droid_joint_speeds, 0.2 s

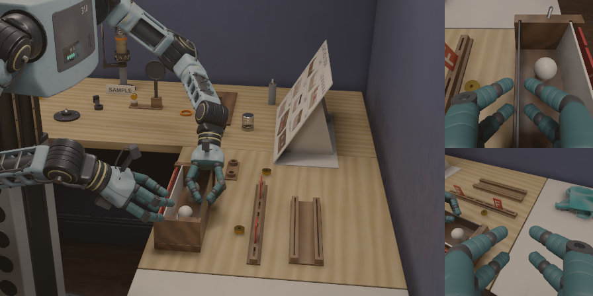R joints -24 34 26 122 74 -62 51, 451 -320 207, 67 47 -57, 57 -82 0, 24, tips 19 -20 131, 19 20 131, -19 20 131, -19 -20 131. L joints 44 28 -75 88 75 -40 55, 460 -49 72, 13 -69 -71, -98 -18 -1, 12, tips 18 14 131, 19 -14 131, -19 -14 131, -19 15 131. Torso joints 789. Base. Camera 880 -1381 895, -24 86 -44, 96 28 1

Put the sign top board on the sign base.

[0.00, 0.00, 0.00, 0.00, 0.00, 0.00, 0.00, 0.78, 0.000, 0.000, 0.000, 0.000, 0.000, 0.000, 0.000, 0.000, 0.000, 0.000, 0.000, 0.000, -0.15, -0.04, 0.20, 0.00, -0.10, -0.12, -0.05, 0.89, 0.000, 0.000, 0.000, 0.000, 0.000, 0.000, 0.000, 0.000, 0.000, 0.000, 0.000, 0.000, 0.000, 0.000, 0.000, 0.00]
